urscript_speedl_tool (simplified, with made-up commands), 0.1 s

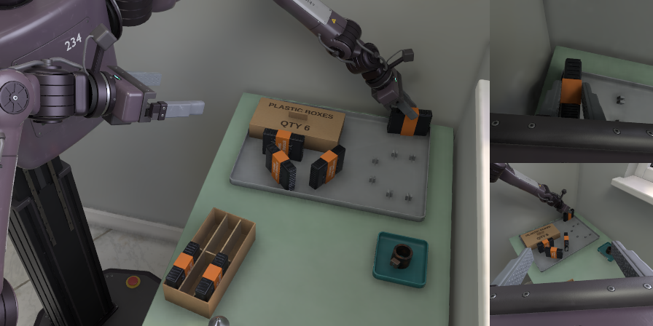R -113 573 715, 73 42 54, 64 -13 -76, 110. L 430 969 1136, 70 71 -9, -12 0 -99, 27. Base. Camera 1052, 0 72 70, 100 0 0

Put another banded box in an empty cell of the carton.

right: speedl(in_tool([0.000, 0.003, 0.002, 0.00, 0.00, 0.00]), a=5)
right: rq_move(0)
left: speedl(in_tool([0.078, 0.001, -0.076, -0.01, -0.03, -0.01]), a=5)
left: rq_move(201)
set_base([0.000, 0.000, 0.00])
